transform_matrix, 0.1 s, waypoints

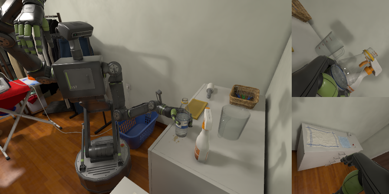R 427 9 467, 0 0 -100, 100 0 0, 96, tips 15 -12 123, 21 106 124, 4 106 125, -13 107 122, -28 104 102. L 508 546 100, 100 2 -1, 2 -100 0, 40, tips 15 -14 124, 21 -73 125, 4 -65 126, -12 -71 122, -27 -87 109. Camera 1033 276 562, -86 13 -49, 17 99 -3
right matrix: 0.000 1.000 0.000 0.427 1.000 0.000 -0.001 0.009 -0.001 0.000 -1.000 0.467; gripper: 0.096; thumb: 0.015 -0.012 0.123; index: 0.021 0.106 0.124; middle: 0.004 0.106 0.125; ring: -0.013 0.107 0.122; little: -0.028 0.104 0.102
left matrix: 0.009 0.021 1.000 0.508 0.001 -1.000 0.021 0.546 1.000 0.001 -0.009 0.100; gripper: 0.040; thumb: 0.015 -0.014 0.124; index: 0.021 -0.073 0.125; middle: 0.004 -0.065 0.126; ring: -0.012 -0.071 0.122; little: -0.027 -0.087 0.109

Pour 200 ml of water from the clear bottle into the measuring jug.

right matrix: 0.000 1.000 0.001 0.426 1.000 0.000 0.000 0.009 0.000 0.001 -1.000 0.467
left matrix: 0.009 0.021 1.000 0.507 0.001 -1.000 0.021 0.546 1.000 0.001 -0.009 0.101; gripper: 0.000; thumb: 0.018 -0.053 0.113; index: 0.021 -0.053 0.120; middle: 0.004 -0.056 0.122; ring: -0.012 -0.066 0.121; little: -0.027 -0.085 0.109
